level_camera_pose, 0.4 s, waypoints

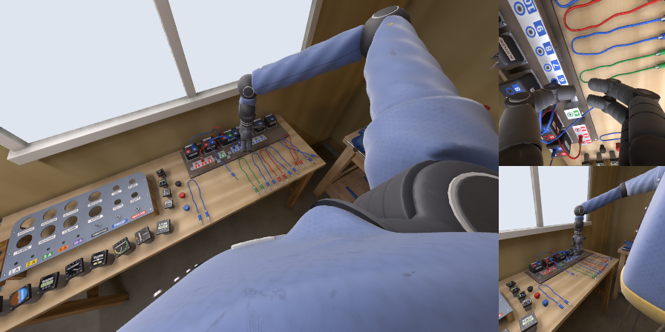R -28 732 612, -7 100 2, 15 3 -99, 17, tips 0 -20 159, 15 19 160, -15 19 160. Base. Head -24 57. Camera 859, 0 84 55, 100 0 0
R493683403493600502515503401017t500500500i500500500m500500500 B500500500 E500500

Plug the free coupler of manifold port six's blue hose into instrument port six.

R481693383520597486478491403016 B500500499 E501500
